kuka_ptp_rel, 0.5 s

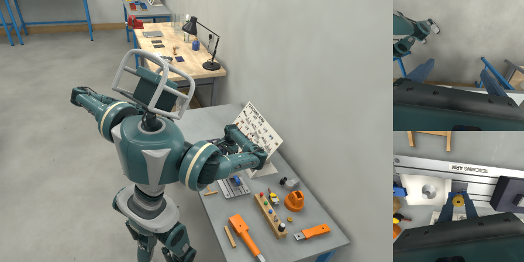R joints 69 21 -89 71 73 -77 70, 520 -101 873, 0 0 -100, 30 95 0, 25. L joints 70 85 -97 129 72 -71 2, 301 344 930, 0 0 -100, 71 70 0, 110. Torso joints 485. Base. Camera -531 -558 1956, 66 43 -62, 57 -82 5

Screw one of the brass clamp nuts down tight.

R: PTP_REL {A1 -2.55, A2 -0.35, A3 4.57, A4 -0.44, A5 -3.10, A6 -2.49, A7 54.48}
R: GRIP(0.2)
L: PTP_REL {A1 0.11, A2 0.03, A3 0.09, A4 0.01, A5 0.17, A6 -0.15, A7 -0.08}
SET_torso({t1 -1.0})
